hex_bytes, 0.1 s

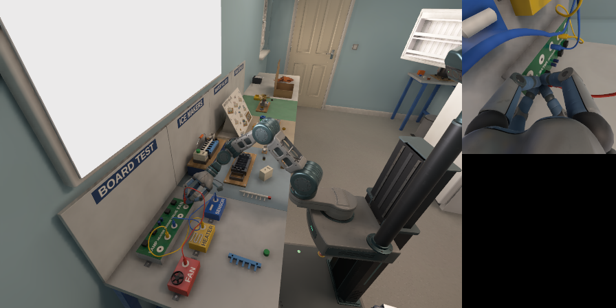R -188 749 696, -62 53 -58, -73 -65 19, 0, tips 0 -5 156, 14 0 154, 0 13 154, -10 0 158. Base. Camera 824, 1 57 82, 100 -2 0

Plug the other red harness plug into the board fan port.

7EC7EA815800800800FFF800800800800800800800800800800800800800800800
